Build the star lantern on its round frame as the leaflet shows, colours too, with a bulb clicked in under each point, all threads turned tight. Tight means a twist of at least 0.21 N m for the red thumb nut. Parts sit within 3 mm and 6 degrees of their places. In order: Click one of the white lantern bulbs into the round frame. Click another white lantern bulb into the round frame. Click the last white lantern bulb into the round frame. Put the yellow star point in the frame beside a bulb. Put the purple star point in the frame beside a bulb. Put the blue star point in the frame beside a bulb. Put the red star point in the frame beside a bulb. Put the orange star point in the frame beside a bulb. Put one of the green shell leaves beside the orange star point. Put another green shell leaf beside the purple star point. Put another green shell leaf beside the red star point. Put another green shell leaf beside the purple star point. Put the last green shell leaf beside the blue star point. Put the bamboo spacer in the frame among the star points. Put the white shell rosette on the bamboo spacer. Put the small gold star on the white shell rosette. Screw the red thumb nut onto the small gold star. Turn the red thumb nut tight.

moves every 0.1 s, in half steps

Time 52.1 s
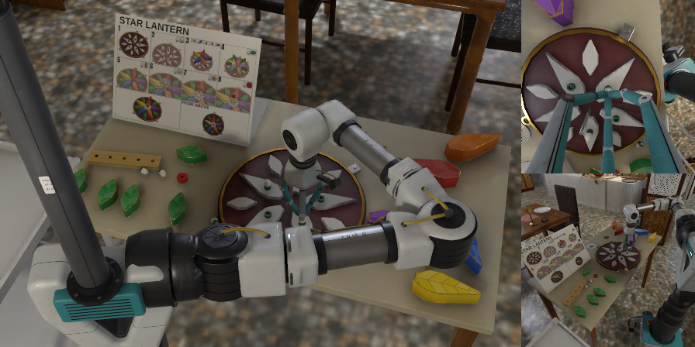C551 R515814468500600500411500453000t500494700i505503701m494504700e571734399

Rt500506497i492495496m507496497
hold
R499500498t500506498
R499504498
R499510498
R499516498
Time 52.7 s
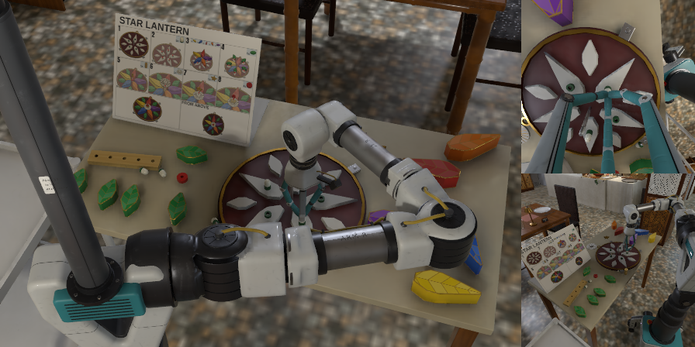C551 R515815468500600500412500453000t500495700i504503700m494503700e571734399

R498524499i491494497
R498530499t500509497i487491495m510494495
R498536499i486491495
hold
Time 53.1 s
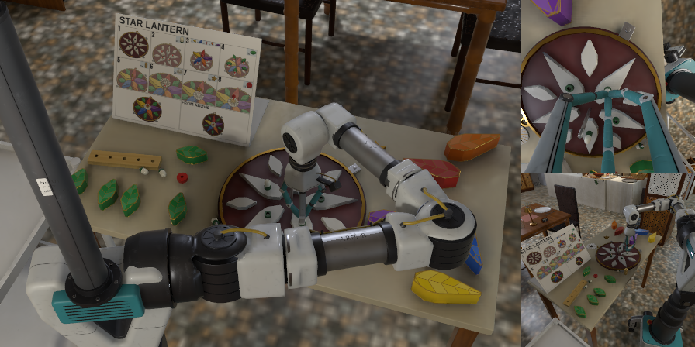C551 R515816467500600501411500454001t500494699i506504700m494504699e571734399

hold
R498532499
hold
hold
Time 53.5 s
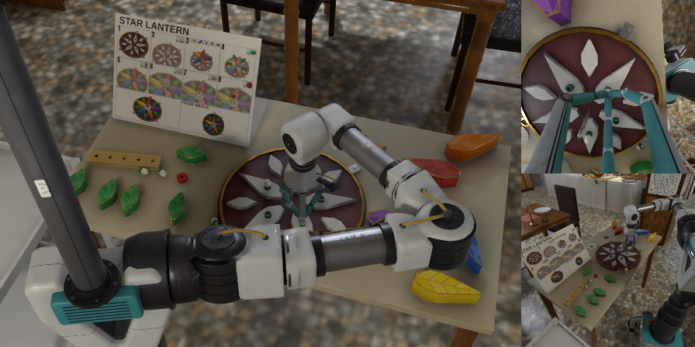C551 R515816467500600501411501454001t500493699i506504700m494503699e571734399

R496484499t500508498i488493496m509495497
R488442498499494498500t500499499i498498498m500500499
R453426505493472489500t500489500i509505499m491505500
R408434506487446481500t500485501i514508500m487508501
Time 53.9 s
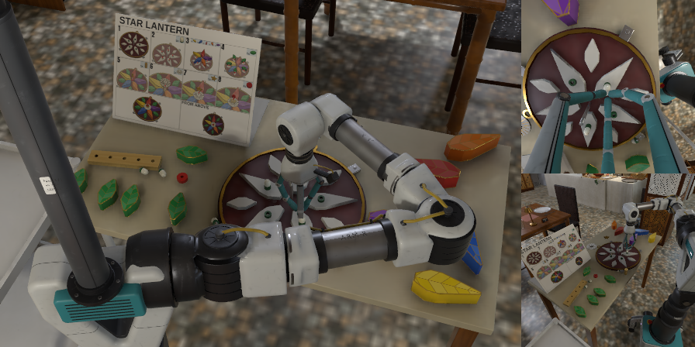C551 R512809468503600499415502447012t500486699i509505699m489506699e571734401

R365476512476422474500t500489501e438540705
R342512517469410472500e401530740
R332532518462402472500e362504749
R330540516457400475500e327500734
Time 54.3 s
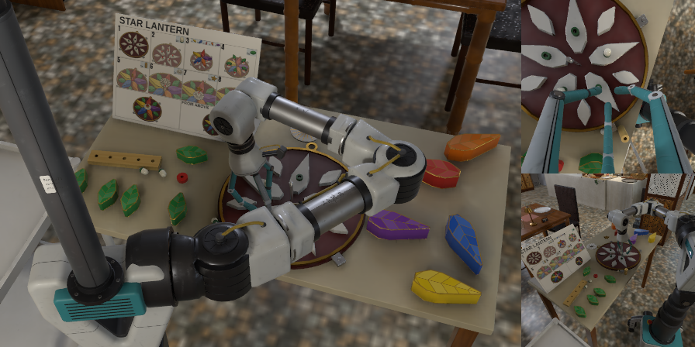C551 R488810470521597487452499412029t500479700i518511700m482511700e557740438

R333544514453402477500e308484708
R340544512449408481500e295468674
R369536511456428487500e320458626
R404526507467448492500e363460580
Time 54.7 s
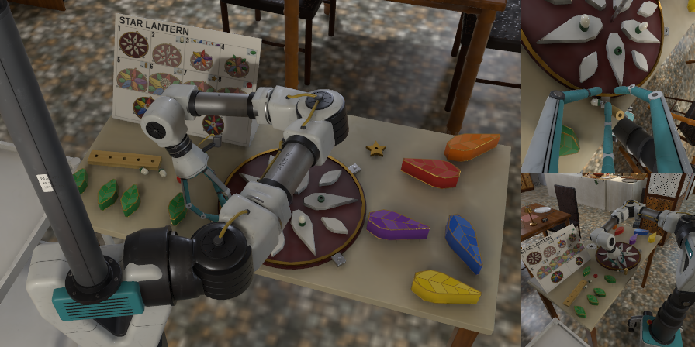C551 R465816472541588476498475403029t500479700i518511700m482511700e524735470

R447514503482470497500e421476539
R475506499492486500500e464488516
hold
hold
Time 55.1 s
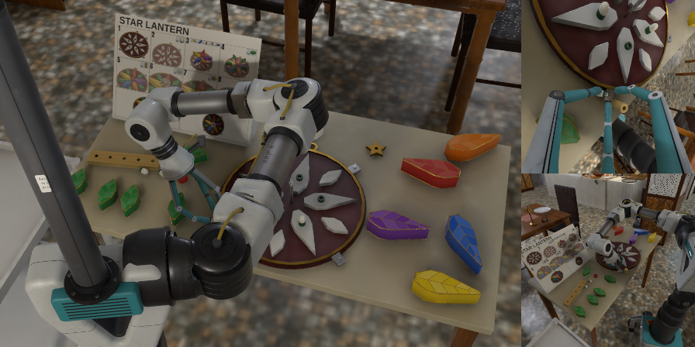C551 R461818472544586475506469405029t500479700i518511700m482511700e514732476

hold
R498498499
hold
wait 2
R499518498e498498501
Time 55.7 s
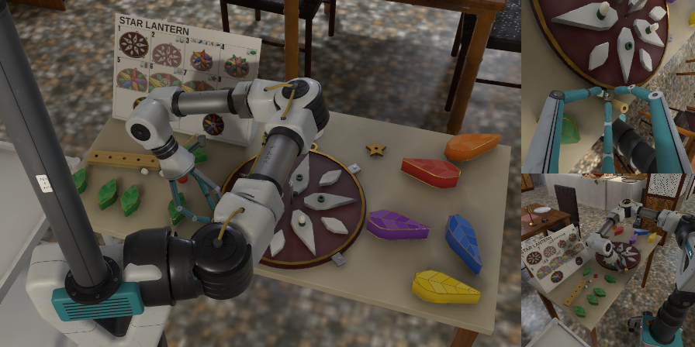C551 R461818473543587475506469405029t500479700i518511700m482511700e514732476

R499538498e491496503
R498548499e488502505
R498544499
R498528499
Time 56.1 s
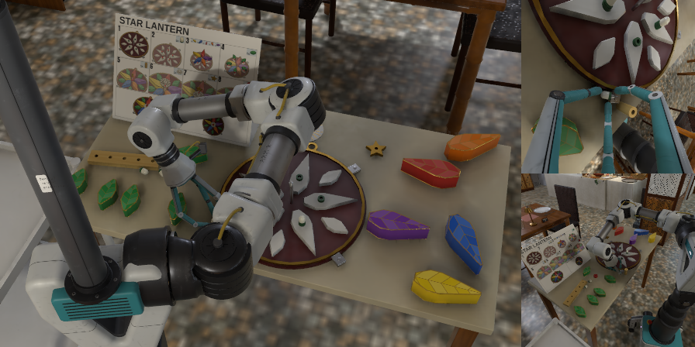C551 R461825473543587475506469405029t500480700i518511700m482511700e512732476

hold
R499506496t500502501i497498500m503498500
Rt500503501i495497500m505497500
Rt500503501i495497500
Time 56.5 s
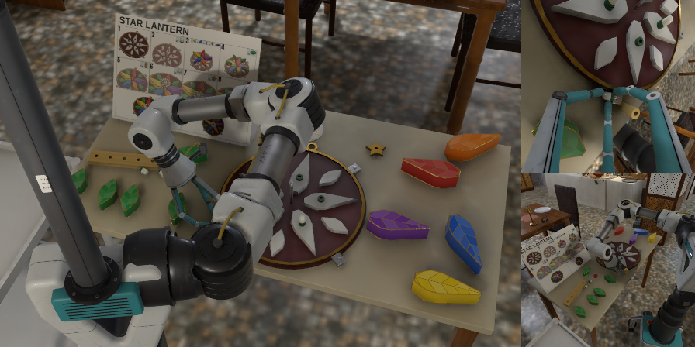C551 R460826473543587476506470405020t500485699i515508700m485508700e511733477

Rt500499501i495497500m505497500
Ri499499500m505497500
Rt500501500i497499499m502499499
Rt500505499i492496497m506497498
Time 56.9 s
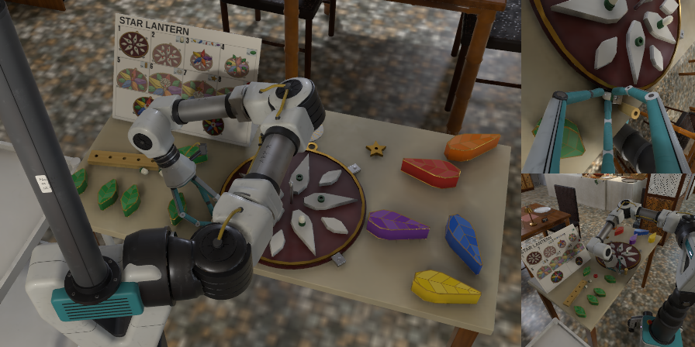C551 R460826473543587476506470405018t500485699i514507700m487507700e511733477

Ri491496497m507497497
Rm507496497
Rt500504499i493498498
hold
hold
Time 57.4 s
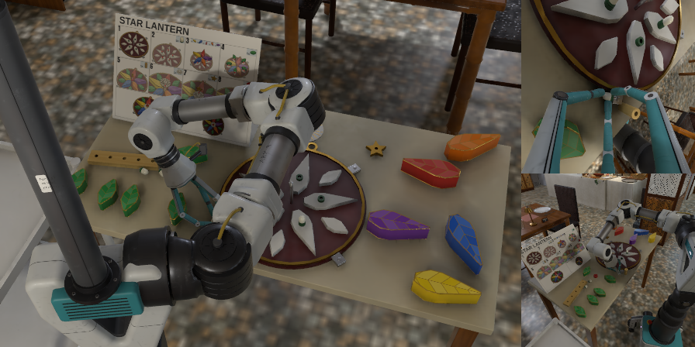C551 R461826473543587476506470405015t500486699i512506699m487507699e511733477

R499474498
R497448503499494504500
R497432522493474515500
R499440546487450529500i498499499m504498499
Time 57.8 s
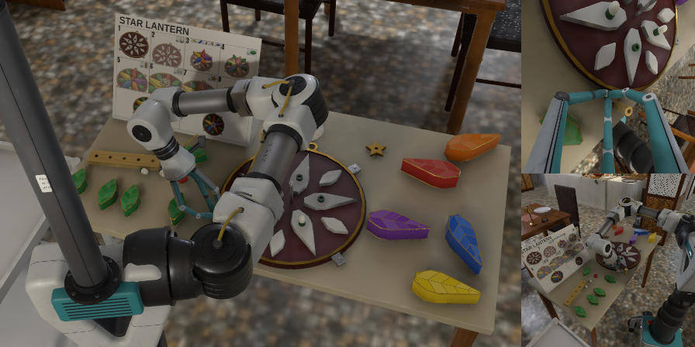C551 R460819475541588477515469406004t500490698i506504698m493503697e513730476

R499468566483424541500t500502500i499499500m501500500
R501492582481408549500t500499501i502501502m497502502
R501508588485398550500t500501501i500500502m500500502
R500514590489392549500t500502501i498499501e555512471
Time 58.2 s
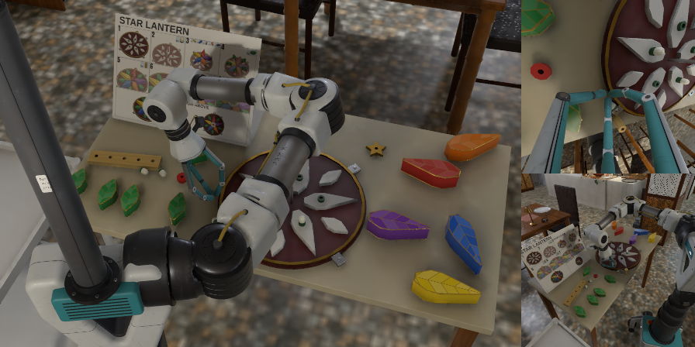C551 R459818489526595485566471430005t500490699i507504699m492504699e521729472

R500514584495398544500t500503501i496498501m503498501
R499508558499428531500t500504500i496498500m504498500
Rt500505500i497498500m504498500
R498500508501486504500t500503499i495497498m504498498
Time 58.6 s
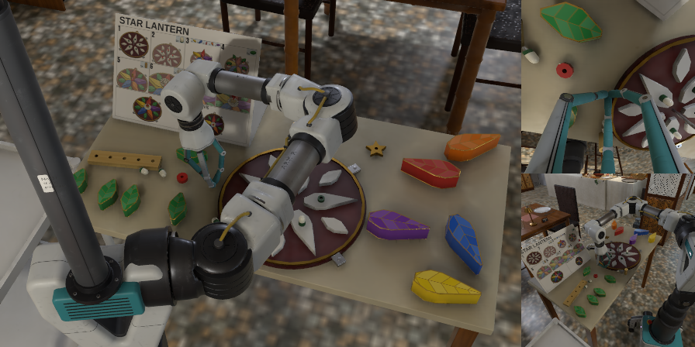C551 R459820499514599491591484462000t500494700i505503701m494503700e528730468

Rt500505498i492495497m507496497
Rt500505498
hold
R498492491501508498500t500503499i494497497m505498498
R498482479501526496500t500495499i503502498m497502499
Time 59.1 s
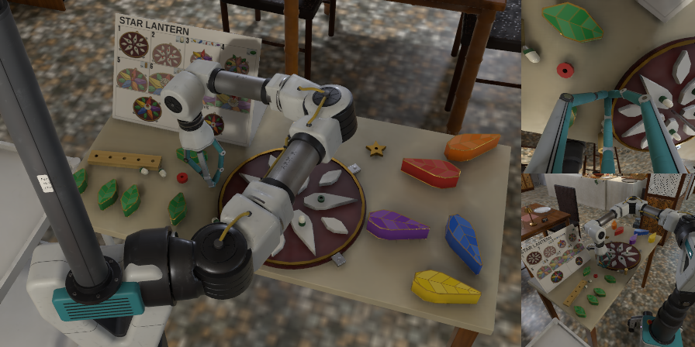C551 R459820499514599491591484462000t500494700i504503700m495503700e527730468

R500476458504552493500t500484500i514508499m487508500
R500480437505580489500t500481500i518510500m483510500
R501490421507600485500
R501496413508610481500e516498490
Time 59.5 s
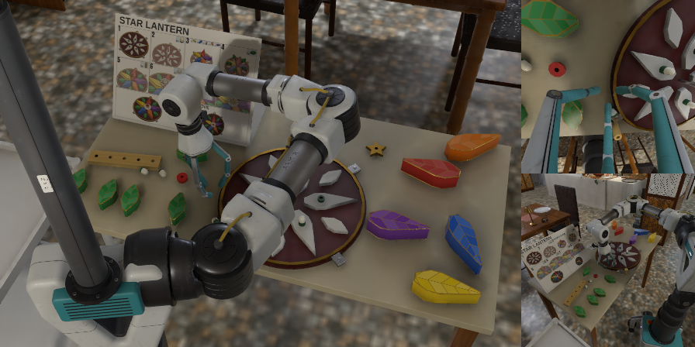C551 R459817490515598488569481431036t500475699i521512699m479512699e529729467

R502498411508612480500e513496491
R501498415509608478500e508496494
R502498425508594480500e508500494
R500500444505572485500e506502495
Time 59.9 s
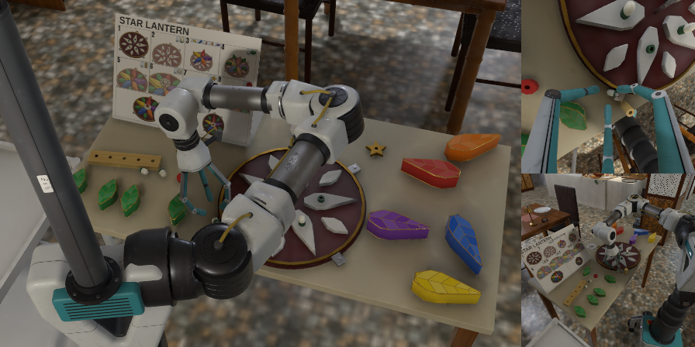C551 R460817476518597483515481403040t500474699i523513699m477513699e531729466

R499500462503546490500
R499500481502524494500
R498498491
hold
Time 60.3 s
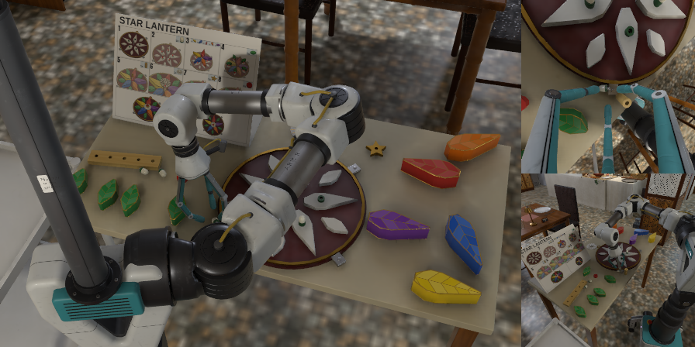C551 R460817472519596481494482402040t500474699i523513699m477513699e531729466

hold
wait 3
R499518498
R499536498500502500500
R499548498
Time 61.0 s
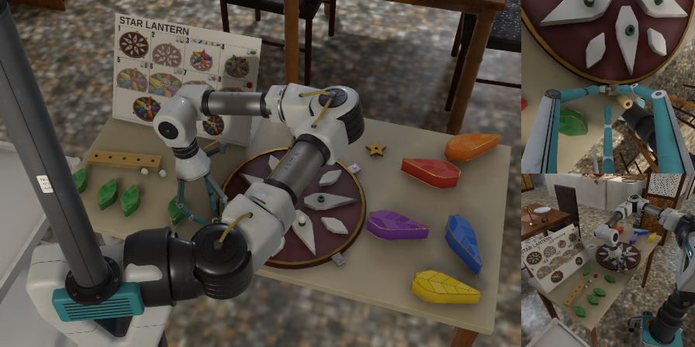C551 R460819471519596481494482402040t500474699i523513699m477513699e531730466

R499544498
R499528498500500500500
hold
hold
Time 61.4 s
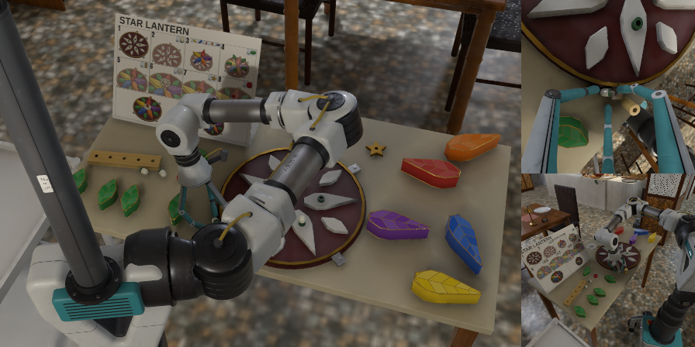C551 R460825471519596480493481402040t500474699i523513699m477513699e530733467

Rt500502500i498499500m502499500
Rt500504500i496498500m504498500
Rt500504500i496498500
Rt500504500i496498500m504498500
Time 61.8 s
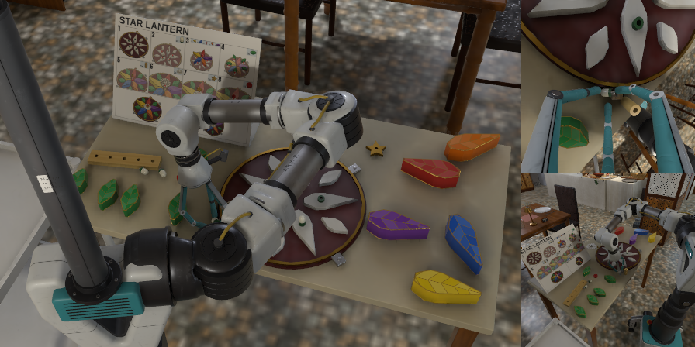C551 R460826471518596480493481402032t500477699i519511699m481511699e530733467

Rt500504500i496498500m504498500
Rt500499500i496497500m504498500
Ri500499500m504498500
Rm504498501
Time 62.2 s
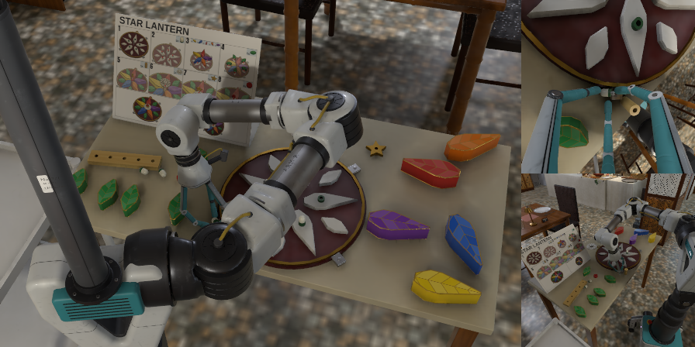C551 R460825471519596480493481402028t500477699i518511700m486508699e530733467

Rm504498500
Rm504497500
Rm505497500
Rm504497500
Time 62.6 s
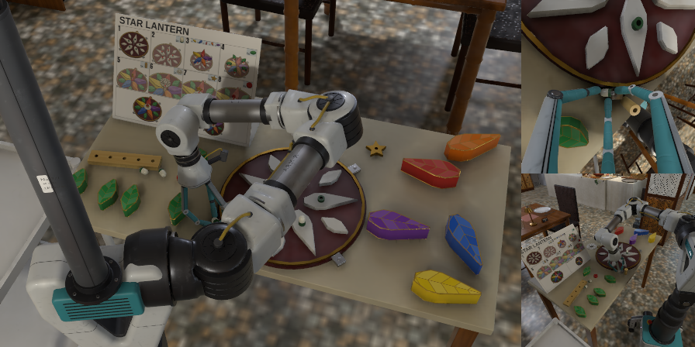C551 R460825471518596480493481402024t500477699i519511700m491505700e530733467

Rm505497500
Rm505497500
Rm505497500
Rt500504499i494497498m504498498
